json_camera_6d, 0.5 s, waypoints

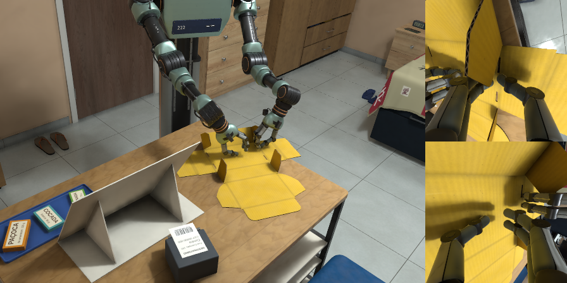R 108 35 1631, 49 59 64, 79 -61 -5, 23, tips 0 -20 144, 12 21 147, -12 21 147. L 197 12 1681, -43 83 35, 83 21 52, 4, tips 0 10 144, 12 -11 147, -12 -12 148. Base. Camera 955, 7 -83 -56
{"right": {"position": [0.108, 0.035, 1.631], "rotation": [-0.361, -0.537, 0.763, 0.794, -0.606, -0.050], "gripper": 0.023, "thumb": [0.000, -0.020, 0.144], "index": [0.012, 0.021, 0.147], "middle": [-0.012, 0.021, 0.147]}, "left": {"position": [0.197, 0.012, 1.681], "rotation": [-0.358, -0.512, 0.781, 0.828, 0.212, 0.518], "gripper": 0.004, "thumb": [0.000, 0.010, 0.144], "index": [0.012, -0.011, 0.147], "middle": [-0.012, -0.012, 0.148]}, "base": [0.000, 0.000, 0.000]}

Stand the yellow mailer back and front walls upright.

{"right": {"position": [0.105, 0.047, 1.641], "rotation": [-0.360, -0.543, 0.759, 0.795, -0.604, -0.054], "gripper": 0.043, "thumb": [0.000, -0.040, 0.149], "index": [0.012, 0.021, 0.147], "middle": [-0.012, 0.021, 0.147]}, "left": {"position": [0.221, 0.026, 1.624], "rotation": [-0.361, -0.391, 0.847, 0.849, 0.238, 0.472], "gripper": 0.026, "thumb": [0.000, 0.021, 0.145], "index": [0.012, -0.022, 0.146], "middle": [-0.012, -0.021, 0.147]}, "base": [0.000, 0.000, 0.000]}
